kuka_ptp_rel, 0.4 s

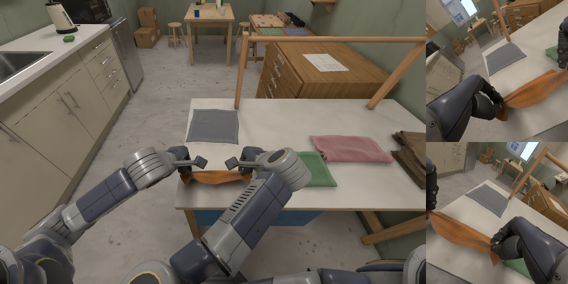R joints -83 73 95 128 -40 -74 -45, 416 -99 937, 4 15 -99, 100 0 4, 0, tips 15 40 124, 22 53 127, 2 50 125, -13 47 122, -28 49 109. L joints 44 47 -80 127 23 -96 61, 418 86 937, 4 -16 -99, -100 0 -4, 0, tips 16 -37 124, 21 -52 126, 7 -51 125, -13 -47 122, -28 -49 110. Torso joints 559. Base. Head 0 48. Camera 112 2 1418, 67 0 -74, 0 -100 0

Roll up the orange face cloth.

R: PTP_REL {A1 -1.58, A2 6.19, A3 -12.35, A4 4.96, A5 -12.92, A6 -5.98, A7 0.93}
L: PTP_REL {A1 -9.63, A2 5.01, A3 13.86, A4 4.96, A5 6.52, A6 -13.73, A7 2.01}
